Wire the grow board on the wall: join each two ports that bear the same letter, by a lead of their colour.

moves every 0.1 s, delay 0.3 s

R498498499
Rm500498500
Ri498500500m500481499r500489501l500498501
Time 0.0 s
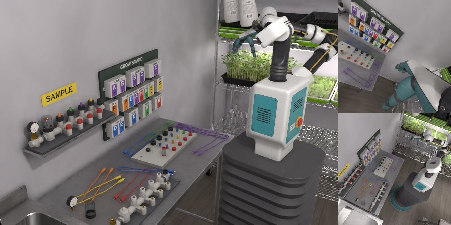C524 R597617702500600500423500563096t515488623i521606624m504606625r487607622l472604602e688594661

R497498500i496500500m500456485r500458494l502476507
Ri495500500m502445462r502437467l506446496
Rm502460457r503450448l507439468
Ri498500500m502483470l505462455
Rm501496487l501489465
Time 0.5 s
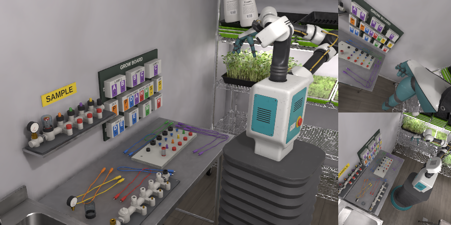C524 R597617702500600500423500563085t515488623i518605624m504571617r487576620l473588608e688595661

Rm500499494l500501487
Rm500500495r500501495l501500495
Rl501501496 B501497505
Rr500500498l501500498 B503490517
Rr500500499l500501499 B506481533
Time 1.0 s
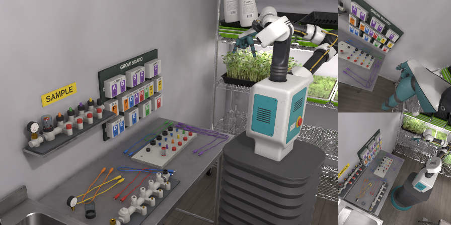C524 R597617702500600500423500563072t515488623i515605624m506543577r490539570l478538563e688595661

B509472548
B511465560
B513461568
B514458572
B514459571
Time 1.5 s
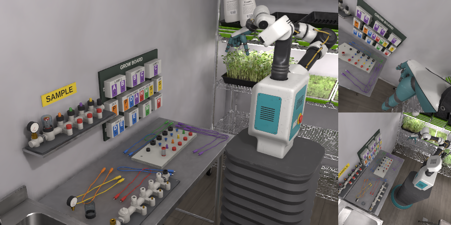C524 R586617709500600500416500555072t515488623i515605624m506544574r490540566l479539560e683596676

B513463565
B511468556
B508476543
B505485527
B502494511
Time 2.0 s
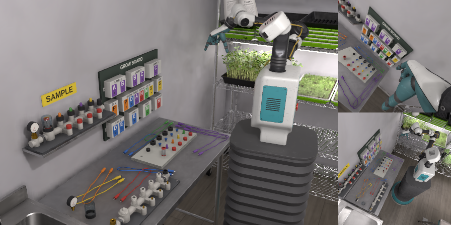C524 R561618723500600500405500532072t515488623i515606624m506544574r490540566l479539560e663594712

hold
hold
hold
hold
hold
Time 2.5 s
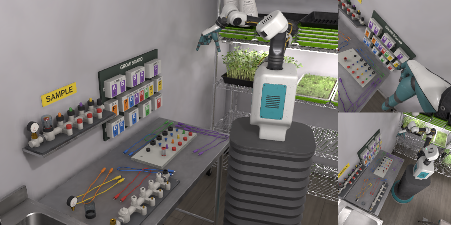C524 R553618724500600500403500526072t515488623i515606624m506544574r490540566l479539560e654593723

hold
hold
hold
hold
hold
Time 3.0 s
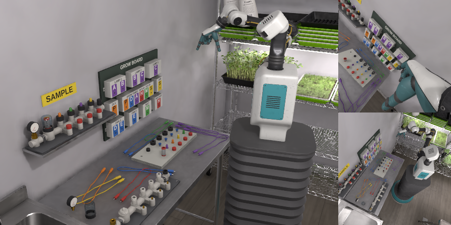C524 R553617725500600500403500526072t515488623i515606624m506544574r490540566l479539560e653595725

R498499500
R496501502501500499500
R495505504502500498500
R493510507504500497500
R491516511506500496500
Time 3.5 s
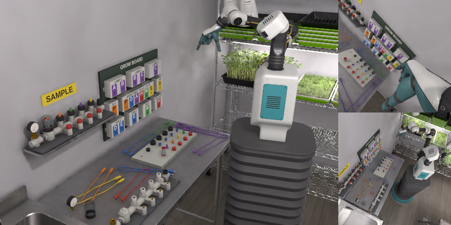C524 R553618724500600500403500526072t515488623i515606624m506544574r490540566l479539560e653595725

R490520514508501495500
R489524516509501494500
R489527518510502494500
R489529519511502494500
R489531519511502495500
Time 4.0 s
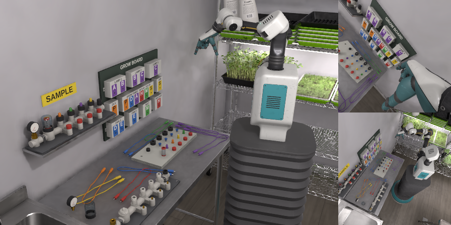C524 R550626731507599509404504527072t515488623i515606624m506544574r490540566l479539560e648600729

R490532518512503495500
R492533516512503495500
R495532514512504496500
R497532512511505497500
R499530511510506498500
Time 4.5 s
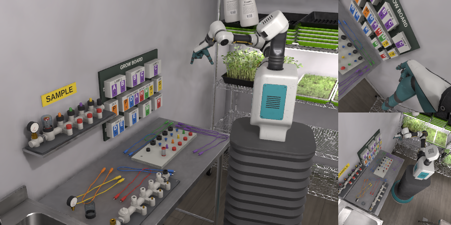C524 R546643742517595528406508532072t515488623i515606624m506544574r490540566l479539560e638614737

R502527508510506498500
R504525505509506499500
R506522504508506500500
R506519503507506500500
R506516501506505499500
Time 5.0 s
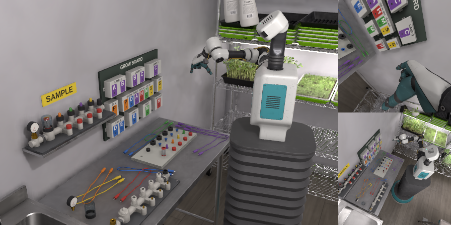C524 R547659749525587542409505542072t515488623i515606624m506544574r490540566l479539560e633632740

R506511500505504499500
R505508499503503500500
R502504499502502500500
R500501499
hold
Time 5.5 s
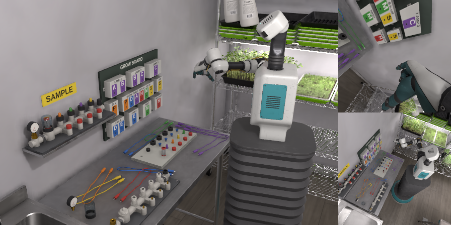C524 R551668751529583548414501551072t515488623i515606624m506544574r490540566l479539560e632646738

R498499498
hold
hold
hold
hold
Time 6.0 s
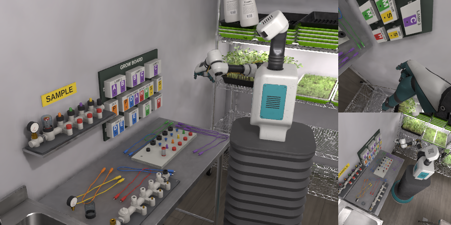C524 R552669751530582549414500552072t515488623i515606624m506544574r490540566l479539560e632652737

R497499500500501501500
R495499503500501502500
R493500506500501503500
R491501510500502504500e496518495
R489503514500502505500e494525493
R487506517500503506500e490531490
R486508518500504507500e487535487
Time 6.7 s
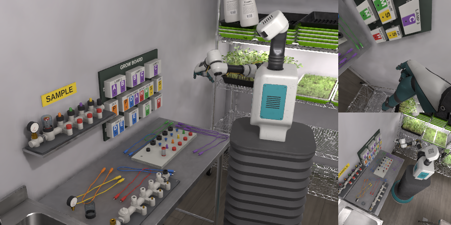C524 R551669753528583549415498553072t515488623i515606624m506544574r490540566l479539560e632653737

R486511518500504506500
R485514518500504505500
R484518517501503504500
R483521514501503503500
R483523510500503502500
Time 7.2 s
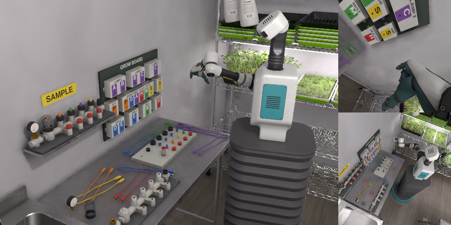C524 R545674762522586546419490558072t515488623i515606624m506544574r490540566l479539560e625670731

R481525505500502500500
R480525501500501499500
R480523496500500498500
R481521494500500497500
R482518492500499497500
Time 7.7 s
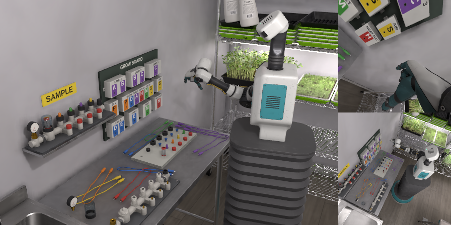C524 R536686769521587544422487562072t515488623i515606624m506544574r490540566l479539560e611687718

R483515490501499497500
R486511491501499498500
R490507492500499498500
R495503495500499499500
R498500497
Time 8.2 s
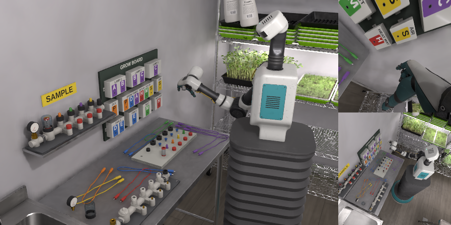C524 R526697767525586544422491561072t515488623i515606624m506544574r490540566l479539560e597696705

hold
hold
hold
hold
R501498498
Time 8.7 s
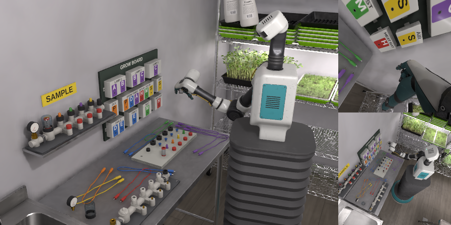C524 R523699765526586545421492560072t515488623i515606624m506544574r490540566l479539560e594697701

R501497497
hold
R501497498
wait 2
R496502496500499499500t500506502i500494502
R490506492500498498500t500512501i500489501
R479512484501496496500i500488501
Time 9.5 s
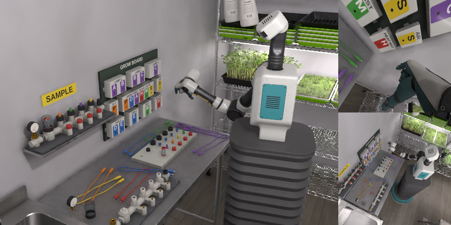C524 R523699764526586545421492560072t515488623i515606624m506544574r490540566l479539560e594697701

R470519478501495494500t500511500i500489500
R464532478502494493500t500511500i500488500
R464542485502495494500t500512500i500488500
R474546496501496497500t500512500i500489500
R486543505t500510500i500488500
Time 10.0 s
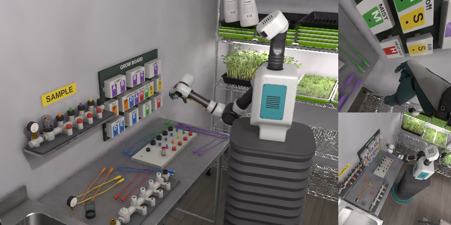C524 R514706758529584547417498556050t515502624i515590626m506544574r490540566l479539560e586698693

R496532507t500510500i500488500
R499520504t500509500i500489500
R500508500t500509500i500494500
Rt500503499i500494499l500500499
Rt501517495i502481494m500500498r500500498l500500498
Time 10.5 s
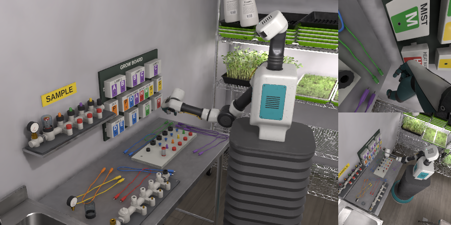C524 R504727757530582549414501552023t515519625i516571626m506544574r490540566l479539560e579698685

Rt500505499i500494499m501500500r500500499l500500499
Rt501516496i502487495m500500498r500500498l500500498
Rt499494502i498511503m500500501r500500501l500500501
R501498500t499493502
hold
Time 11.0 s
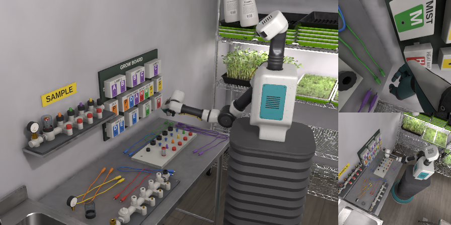C524 R503729757530582549414500552001t516533622i516556623m507544573r490540565l479539559e579698685

hold
hold
R501501498500501500500i500501500
R500506497500502500500
R500514495500504500500
R499520493500505500500
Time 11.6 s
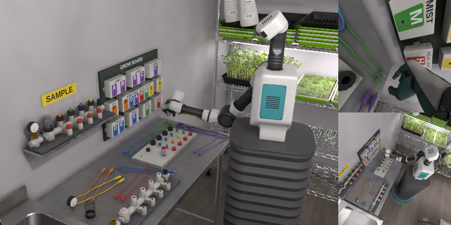C524 R504729758530582549414500552012t515528624i515565625m506544574r490540566l479539560e579698685

R499523493500504500500
R500522496500503500500
R501517498
R501511499
hold
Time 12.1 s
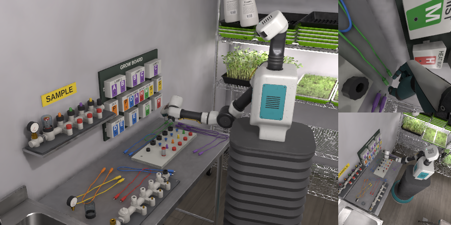C524 R503737756533582547418501557012t515527624i515565625m506544574r490540566l479539560e578698683

R501501498
hold
hold
R501499499t501500500
R501498499t501505500i500496500
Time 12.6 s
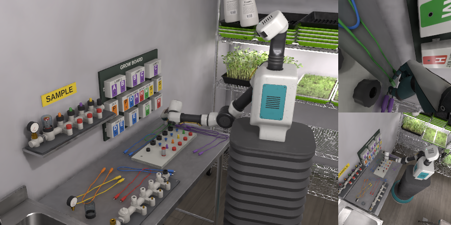C524 R503743755534582547419500558012t514528624i515565625m506544574r490540566l479539560e577698682

hold
Ri501495500
Rt500504500i501495500
Ri501495500
Rt500503500i501494500
Rt500504500i501494500
Rt500501500i500497499
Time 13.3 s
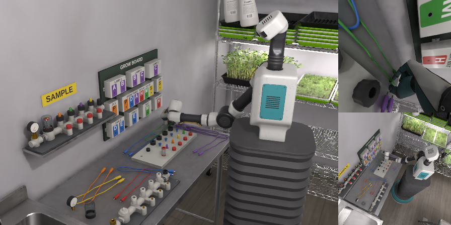C524 R503742756534582547419500558005t515533624i515561626m506544574r490540566l479539560e577698682

Rt501507498i502491497m500500499r500500499l500500499
Rt501513495i502485494m500500497r500500497l501500497
Rt502517494i503482493
R501497498m500500497r500500497l501501497
R501494498i503482493m500500497r500500497l501500498
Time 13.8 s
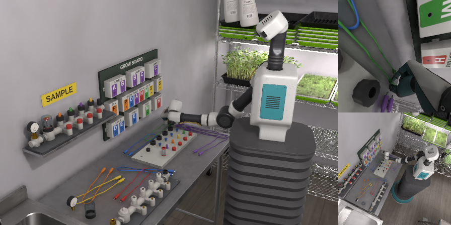C524 R503742755534582547419500558001t515535624i516558626m506544574r490540566l479539559e577698682

R501492499t502514495i503485494m500500497r500500497l500500498
R500491499t501509498i502490497m500500497r500500497l500500498
Rt501507498i501492497m500500497r500500497l500500498
R500496499m500500497r500501498l500501498
Rm500500497
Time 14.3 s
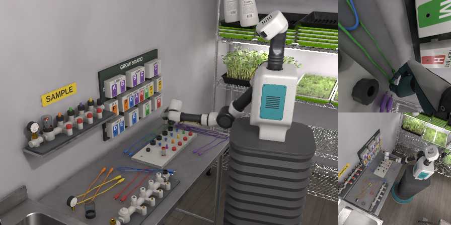C524 R503741755534582546419501558000t515536624i516557626m507544569r490540561l479539555e577698682

Ri501492498r499501499l500501499
R501498499500499500500
R503498501500494500500
R505499503500488500500m500501499r500502499l500501499
R507500505499479500500
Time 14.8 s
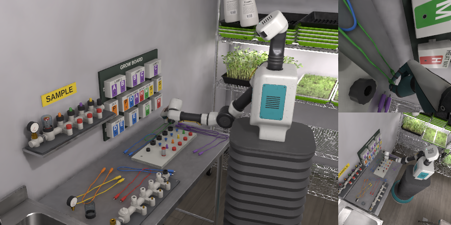C524 R503740755534582546419501558001t515535624i516557626m507544565r490541558l479541552e577698682

R508499505499473500500
R507499504500470500500t501509497i501491497
R506499503500469500500t502511497i502489496
R505499503500470500500t501512496i502487495r500501499
R504498503500471500500t502514495i503486494
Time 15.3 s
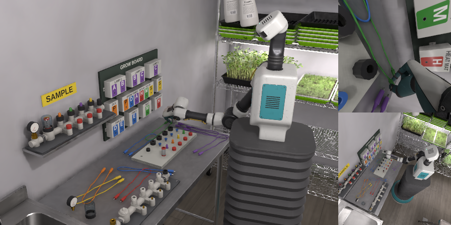C524 R505741758520582553406502534001t515535624i516557626m507545563r490542557l478542551e587702686

R503498502500473500500t502516494i503485494m500500499
R503498501499474500500t502517494i503483494
R503498501499474500500i502483493
R503498501500475500500i502482493
R503498502500476500500
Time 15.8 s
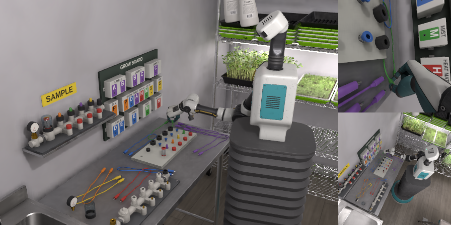C524 R506741760491582556402502482000t515536624i517557626m507545563r490543556l478542551e601701697

R502498502499476500500
R502497502499476500500
R502498501499477501500
R501501500500483501500
R500504499500490501500t501512496i502487495
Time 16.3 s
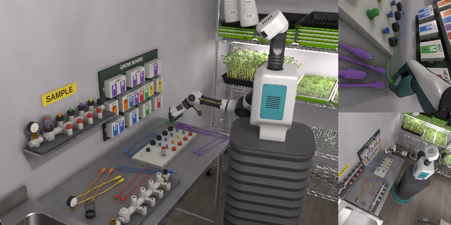C524 R506741761468582547419502441000t516536624i516557626m507545562r490543556l478542551e605694709

R500503498t501504499i501495499
Rt500499500i500501500
R501499499500499500500t500497500i500503500
Rt500495500i499504500
R501499499500500500500t500490500i499510499m500499505r500498503l501498502
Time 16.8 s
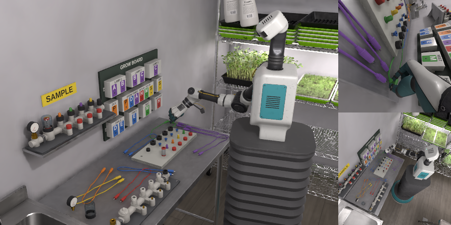C524 R506742761456582537437500423001t515536624i516558626m507545562r490543556l478542551e602689714

Ri499510499m500499504r500499503l501498503
Rt500496500i500509499m500499508r500498506l500498506
Ri500502500m500500505r500499504l500499505
Rt500501500i500498500r500500502
Rm499500502r500500502
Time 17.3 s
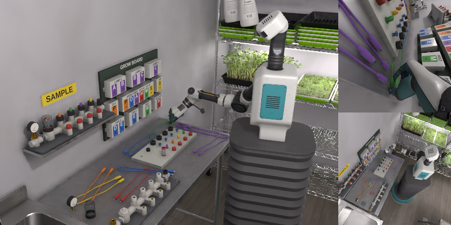C524 R506742761456582536437500422014t515526624i515567625m507544566r490542558l479540553e601689714

Rm499500502l500500502
R500497499m500500502r500500502
R500492499i500499500m500500502r500500502
R501485498m500500502
R501475498r500499501
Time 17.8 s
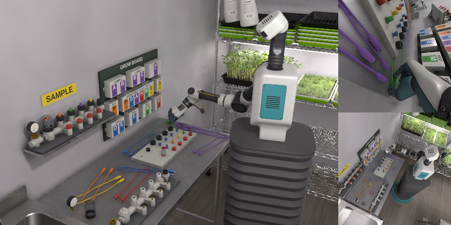C524 R506742761456582536437500422015t515526624i515568625m506543572r490541564l478539559e601689714

R501468499r500499501
R501468499
R501475499
R500485499
hold
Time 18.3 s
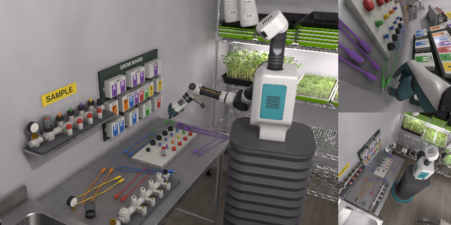C524 R506732761456582537437501422015t515526624i515568625m506543574r490540566l478539560e604688716

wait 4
R500498498
hold
hold
hold
Rt500499501i500501501
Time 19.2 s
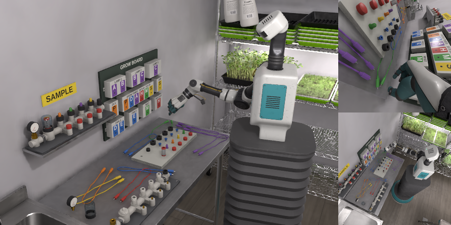C524 R506727761456582536437500422015t515526624i515568625m506543574r490540566l478539560e605686718

Rt499491502i499511502
Rt499478502i499524502
Rt500469499i500531498
Rt501471497i501525496
hold
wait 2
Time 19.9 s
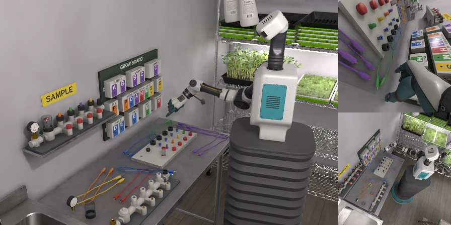C524 R506727761456582536437500422055t514500626i514596627m506543574r490540566l478539560e605686718

hold
R501492499t500515501i500488501
R500484499t500516500
R500475498498503499500t500514497i500488499
R500471497495508497500t500508494i500490492
R501478496491514493500t500505494
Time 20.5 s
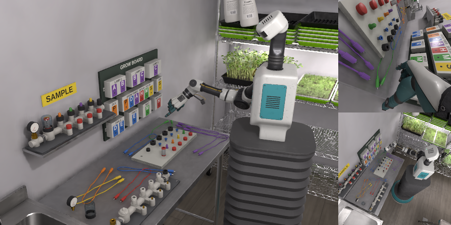C524 R506727761456582536437500422066t515491624i515602625m506543574r490540566l478539560e606686718

R501488494488520491500t500503495i500496494
R500495494486524490500t500504498i500499501
R499496494487525491500t500500499i500500499
R499495494487526492500t498500499
R499495494488527494500t500499499
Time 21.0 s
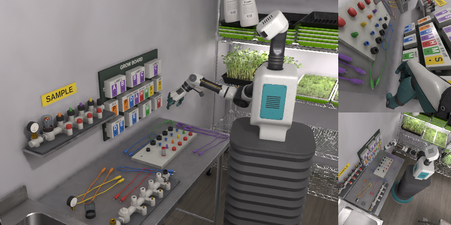C524 R506717760470589533423498436040t515509617i515584617m506543574r490540566l478539560e604685719

R498495495489528495500
R498495495489528495500
R497494494490528496500
R496493494490528498500
R496493494491528499500
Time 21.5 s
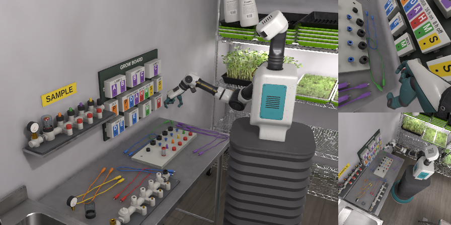C524 R507716757495598520402499478039t515509616i515584617m506543574r490540566l478539560e598687715

R496492495491528499500
R495491495491529500500
R495490496492529501500
R495490496493529503500
R495489496494529504500
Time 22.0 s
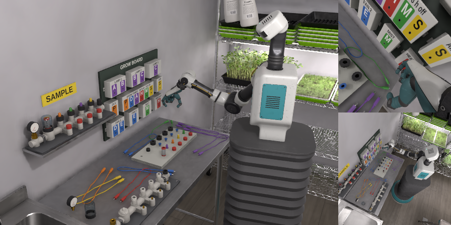C524 R505714754505600501404504528039t515509616i515584616m506543574r490540566l478539560e591689709

R495488496494529504500
R495487497494529505500
R495486498495529506500
R495486498496529507500
R496486497496528508500
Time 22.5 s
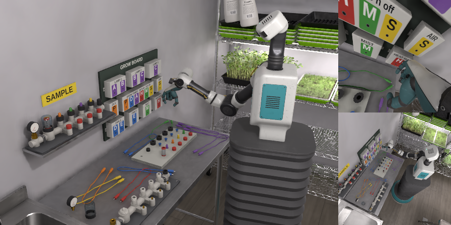C524 R502709752496599487431507572039t515509616i515584616m506543574r490540566l478539560e585691704

R497485498496528508500
R498485498497526508500
R499486499498522507500
R499490498499515505500
R500493499500509504500
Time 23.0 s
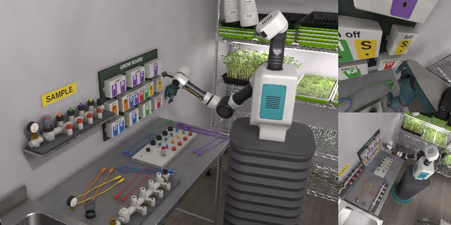C524 R498702751476596486475508596039t515509616i515584616m506543574r490540566l478539560e579691698

R500496498500504502500
hold
hold
R501498499500500500500
R501499499
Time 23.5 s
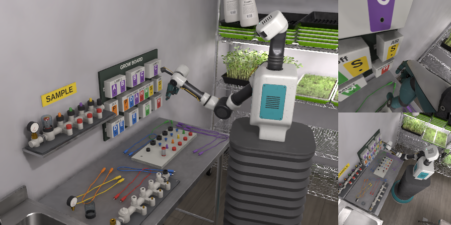C524 R497698752465593491499509600039t515509616i515584616m506543574r490540566l478539560e576691695

R501503499e501505502
R501512499e500513502
R501521499e500522502
R501525499e501526502
R500526498500500500500e501526501
R500521498e500523502
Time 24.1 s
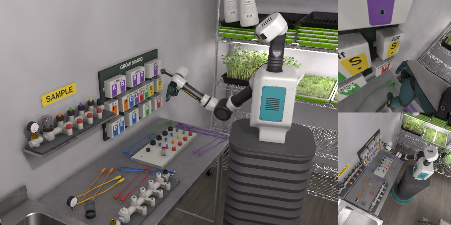C524 R497702752465593491499509600039t515509616i515584616m506543574r490540566l478539560e576693695

R501517498e499522503
R501515499e499522504
R501511499e497520505
hold
hold
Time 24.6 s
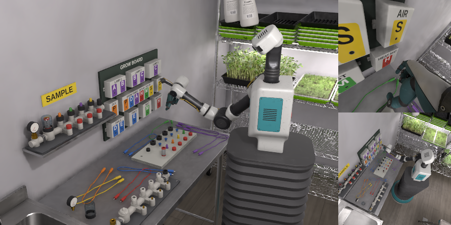C524 R497716752465593491499509600039t515509616i515584616m506543574r490540566l478539560e576706696

R501495499
hold
hold
R501500500500503500500
R501501501499507500500
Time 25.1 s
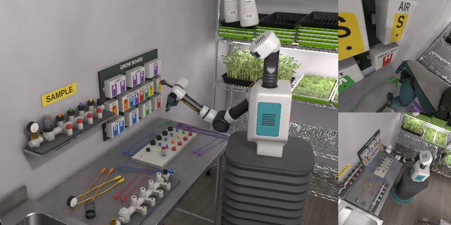C524 R497717752465593491499509600039t515509616i515584616m506543574r490540566l478539560e575711697

R503501502499514500500
R504501503499521500500
R505500503499526500500
R505499502500529501500
R506497500502530501500
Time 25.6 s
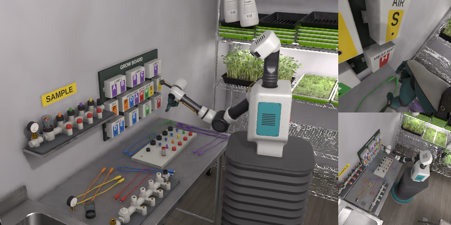C524 R498718753464593495514511599039t515509616i515584616m506543574r490540566l478539560e574711696

R507495498504530501500
R507494497506530501500
R506495495508530501500
R506501494510529501500
R506509494511526501500
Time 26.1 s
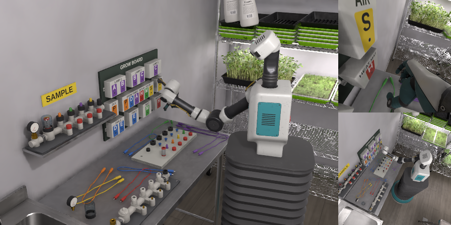C524 R501717755465592517561509579039t515509616i515584616m506543574r490540566l478539560e565707690

R506526498508517501500
R506538502504508500500
R506536503501503500500
R504522501
R502509500
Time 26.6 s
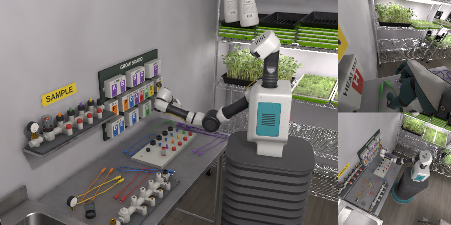C524 R504724754476587544588500547039t515509616i515584616m506543574r490540566l478539560e559704684

hold
hold
R502498502501499499500
R503499506501499498500
R505500513502500496500
R507501519503500495500
